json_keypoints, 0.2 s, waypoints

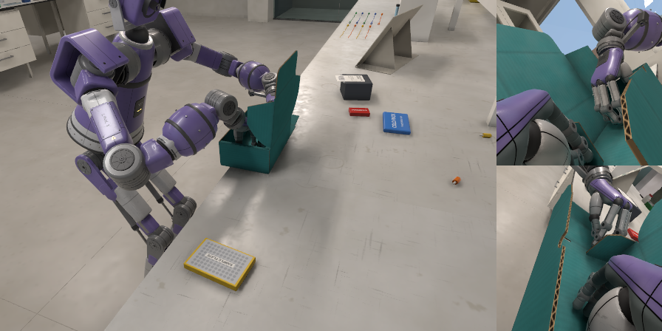R 470 -39 918, 11 -2 -99, 31 95 1, 40, tips 15 20 124, 21 74 125, 4 74 125, -13 75 122. L 500 118 933, 24 -61 -75, -35 67 -65, 0, tips 13 -50 121, 22 -49 125, 2 -48 124, -12 -51 121. Base. Camera 807 -912 1479, -31 78 -55, 94 35 -2
{"right": {"points": [456.1, -36.4, 1037.4, 460.3, -67.7, 917.8, 478.8, -11.0, 918.5], "thumb": [15.1, 19.6, 124.5], "index": [21.2, 74.3, 125.3], "middle": [4.0, 74.2, 125.4], "ring": [-12.6, 75.0, 121.9]}, "left": {"points": [471.5, 191.8, 1023.2, 496.4, 125.1, 926.1, 503.3, 111.6, 939.2], "thumb": [13.1, -50.0, 120.8], "index": [21.8, -48.8, 124.8], "middle": [2.1, -48.2, 123.8], "ring": [-12.1, -50.7, 121.1]}, "base": [0.0, 0.0, 0.000]}

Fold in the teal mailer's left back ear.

{"right": {"points": [456.8, -37.0, 1024.6, 460.0, -68.9, 905.1, 478.6, -11.3, 905.6], "thumb": [15.1, 20.8, 124.3], "index": [21.9, 78.0, 126.0]}, "left": {"points": [455.5, 152.5, 1025.4, 495.2, 95.4, 927.1, 502.6, 82.0, 939.9], "thumb": [19.1, -74.0, 105.8], "index": [18.8, -29.8, 115.8], "middle": [5.1, -40.2, 119.8], "ring": [-12.0, -51.2, 121.6]}, "base": [0.2, -0.1, 0.000]}
